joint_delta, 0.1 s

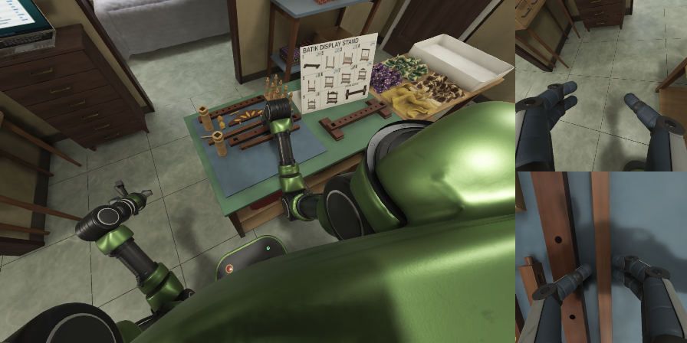R joints 11 13 114 -1 -86 163, 564 -344 31, 1 -20 -98, -100 -3 0, 26, tips 0 -21 145, 12 22 147, -12 22 147. L joints 17 -8 130 31 -89 69, 523 316 27, 65 33 -68, 16 -94 -30, 67, tips 0 42 146, 12 -42 147, -12 -42 147. Torso joints 485. Base. Head -26 61. Camera 91 -28 673, 43 -21 -88, -43 -90 0

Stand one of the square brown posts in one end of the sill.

R500501498500499500492t500503501i500496500m500496500 L500500500500500500501t500500500i500500500m500500500 B500500500 E500500
